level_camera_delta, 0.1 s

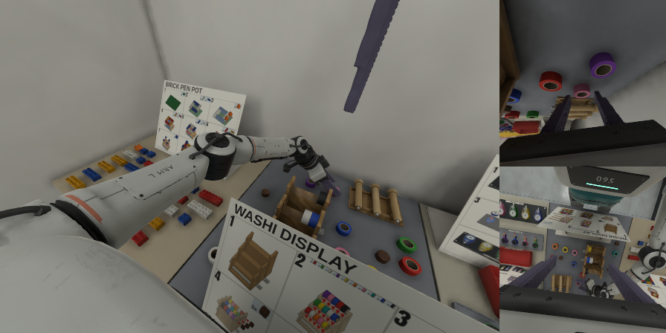R 178 60 160, 0 100 0, -86 0 51, 128. L 333 480 460, 71 71 -2, 3 0 100, 58. Base. Camera 514, 0 63 77, 100 0 0

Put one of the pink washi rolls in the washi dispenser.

R500500500 L500515500500500500500 B500500500
